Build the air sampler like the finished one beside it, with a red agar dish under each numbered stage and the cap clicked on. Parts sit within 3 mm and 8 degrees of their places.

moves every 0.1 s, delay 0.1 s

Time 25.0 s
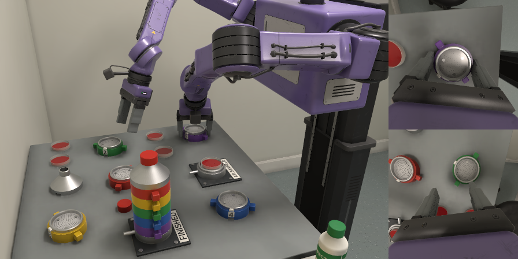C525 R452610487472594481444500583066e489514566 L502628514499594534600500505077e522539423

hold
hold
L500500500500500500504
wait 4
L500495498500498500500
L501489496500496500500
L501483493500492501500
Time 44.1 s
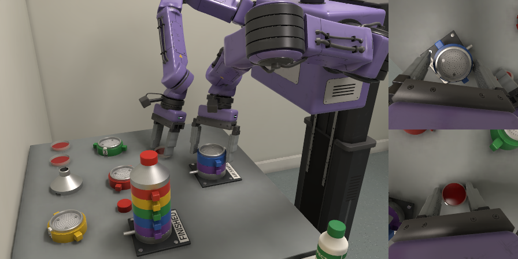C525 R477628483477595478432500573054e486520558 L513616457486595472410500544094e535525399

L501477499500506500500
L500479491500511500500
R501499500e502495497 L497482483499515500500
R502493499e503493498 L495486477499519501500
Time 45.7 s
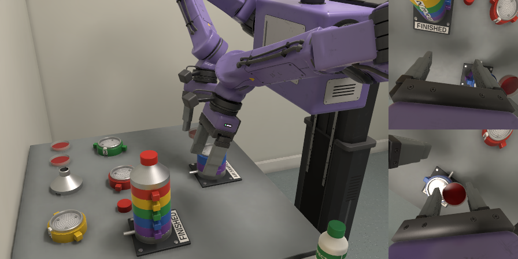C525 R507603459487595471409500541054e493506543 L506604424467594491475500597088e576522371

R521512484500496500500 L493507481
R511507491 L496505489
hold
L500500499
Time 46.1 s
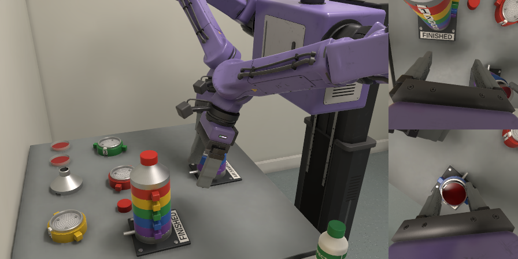C525 R513606455488595471408500538054e494508536 L504606419467594493479500598088e580524370

hold
hold
R500503500
R500506500
R500508500
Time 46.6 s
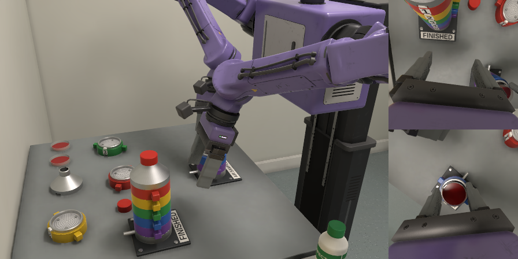C525 R513607455488595471408500538054e493509536 L504606419467594493479500598088e580524370

R500508500e501501496
R500506500
R500505500
hold
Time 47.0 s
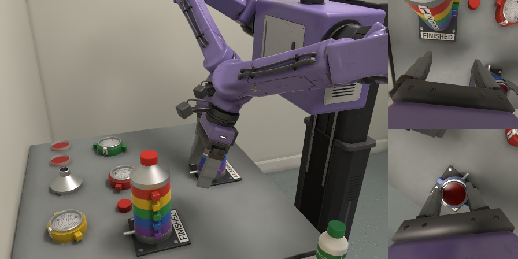C525 R513610455488595471408500538054e494509535 L504606419467594493479500598088e580524370

R500501501500500500515
hold
hold
R500500500
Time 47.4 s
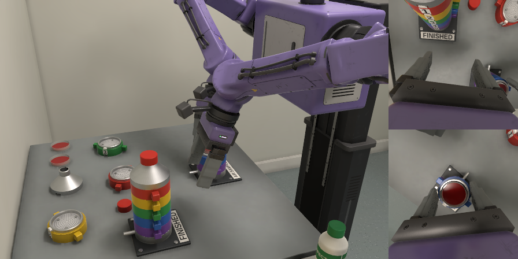C525 R513610455488595471408500538069e494509535 L504606419467594493479500598088e580524370

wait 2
R500495503500501500500 L497500503500502500500
R499490506 L493501507500504500500
R493487514499504500500 L487502514499507501500
R486489522499507500500 L481502519499510501500
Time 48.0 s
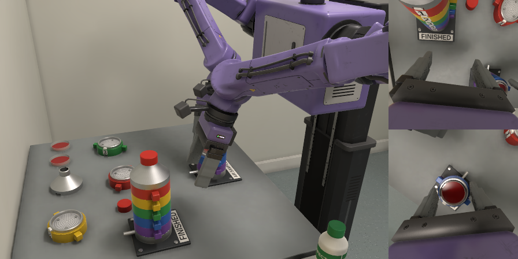C525 R512607457487595471408500540069e494508538 L502607421466594494483500598088e577523371

R475493532499512500500 L475503526500514501500
R467496540500515500500 L469504532500517501500
R460499546500518500500 L465505537500520501500
R456500550500520500497e501495547 L463505540500522501500
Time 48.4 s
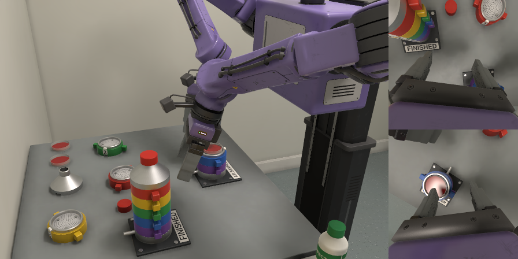C525 R502605469483595472416500554069e493505551 L492608431465594500501501600088e564521376

R454501552500521500500e504496548 L462505542500522501500
R453501553500522501500 L461505543501522501500
R454502553500522501500 L461505543501522501500
R453502553500522501500 L461505542501523501500
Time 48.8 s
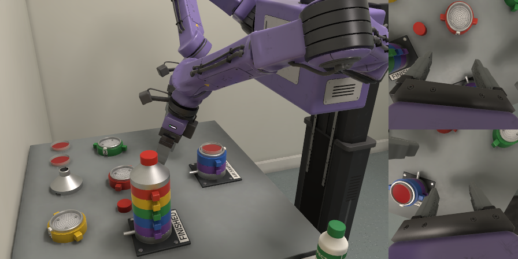C525 R486606487476594477432501573066e494505568 L479610445466594509527500596088e550523384

R453501553500521501500 L461505542501523502500
R453501554501521501500 L461505541501523502500
R454502552501520501500 L461505541501523502500
R456504549501519501500 L462505541501523501500
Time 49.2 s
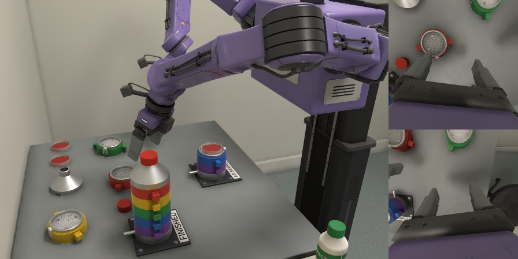C525 R470606505471594483452501588066e498507583 L466612460469593519552500585088e538528395

R460506543500515501500 L462506542501522501500
R465507536500512501500 L461506542501522501500
R473508527 L462507541501521502500
R480507519501505500500 L464507539501519502500
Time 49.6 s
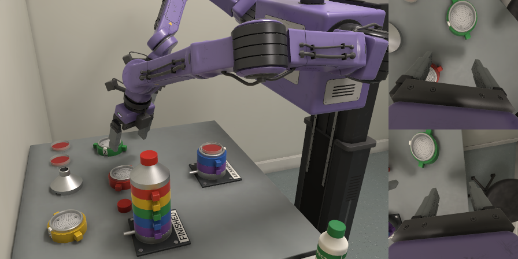C525 R458609519468594488466501594066e500511591 L453614474474593527572500569088e528536408

R489505510501502500500 L468508534501515501500
R495502504 L472509529501511501500
L478508522500507501500
R500500500 L485507516500504501500
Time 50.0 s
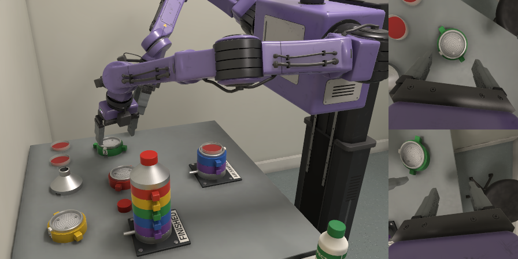C525 R455610521468594489468500595066e500512592 L443617485478592532582499557088e522544423

L491504509500502501500
hold
hold
hold
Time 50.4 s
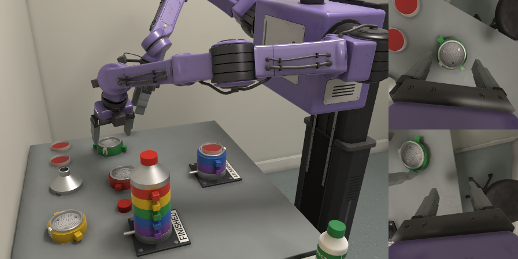C525 R455610521468594489468500595066e500512592 L440618487478592532583500556088e522546427

hold
L499504500
L497509501
L496515503
L495518504500500500493
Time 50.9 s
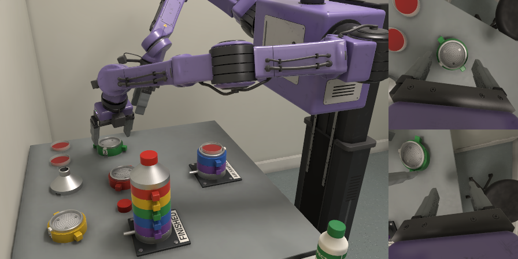C525 R455610521468594489468500595066e500512591 L440620487478592532583500556088e521548429

L495519506
L496517506
L497514505
L498509503
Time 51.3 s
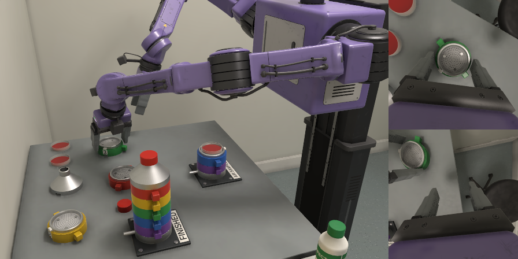C525 R455610521468594489468500595066e500512591 L438626489478592532583500556081e521553434

L499506502
L499502501
hold
L500500500500500500493
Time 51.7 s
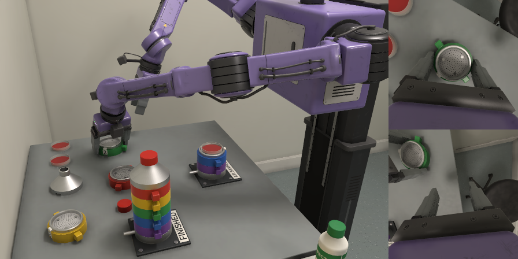C525 R455610521468594489468500595066e500512591 L438628490478592532583500556081e521554436

hold
L500500500500500500493
hold
hold
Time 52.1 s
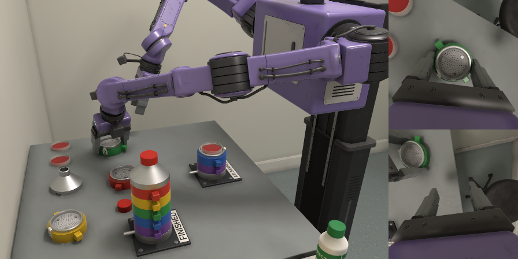C525 R455610521468594489468500595066e500512591 L438628490478592532583500556077e521554436

L500500500500500500504
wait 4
L502493499500499500500
L505486498500498500500
L509475496500495500500
L514468494500492500500
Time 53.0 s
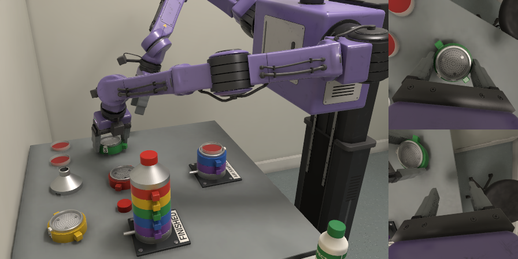C525 R455610521468594489468500595066e500512592 L439625490478592532582500558077e521551432

L519467491500487500500
L524471489500482500500
L526478488500478500500e509462471
R500500499 L527483488500477500500e509464478
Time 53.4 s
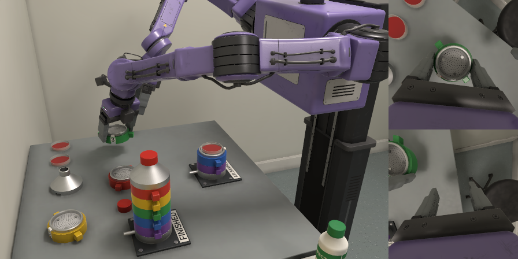C525 R455610521468594489468500595066e500512592 L446614486471592527569501572077e523539420

R496501495 L527487488500476499500e510467483
R490502490500499500500 L527489488500476499500e510471486
R481503481500498501500 L526492487500476499500e509474490
R473505472499496501500 L525493487500476500500e509475493
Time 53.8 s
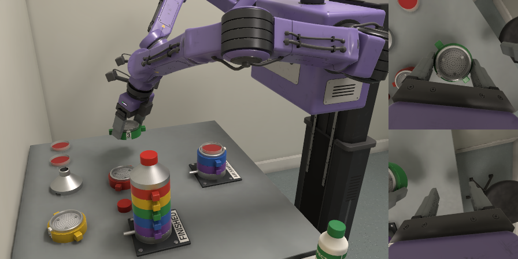C525 R452611518468594489467500594066e498512588 L455610482465592518546500589077e527528415

R465507463499495502500 L525495488500476500500e508477496
R459509457499495502500 L526495487500476500500
R455509453499495502500 L526495488500476500500
R453509451499494502500 L526495488500476500500
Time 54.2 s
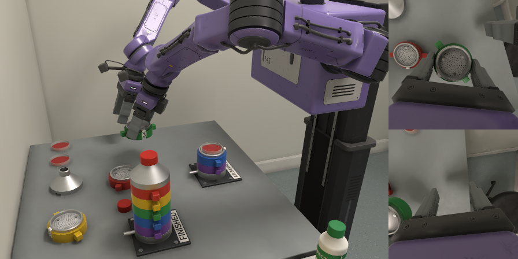C525 R439614505467593487462500592066e490516574 L464609478461592507519500598077e529520413

R453509451499494502500 L526495488500476500500
R453510451499494502500 L526495488500476500500
R453510452499494502500 L527495488500476499500
R453510452499495502500 L527496488500476499500
